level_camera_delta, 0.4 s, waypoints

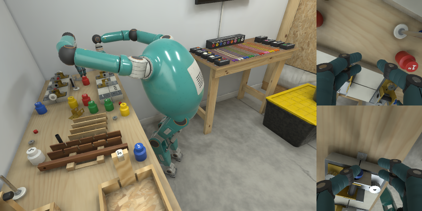R -486 513 1310, 6 99 -15, 75 6 66, 30, tips 0 -24 145, 12 23 146, -12 23 147. L -570 439 1069, -1 100 0, -68 -1 73, 26, tips 0 22 145, 12 -21 146, -12 -21 146. Base. Camera 1443, -4 57 82, 100 7 0

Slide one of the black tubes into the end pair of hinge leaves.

R508499493500500500499t500500500i500500500m500501500 L500500500500500500501t500501500i500500500m500499500 B500500500
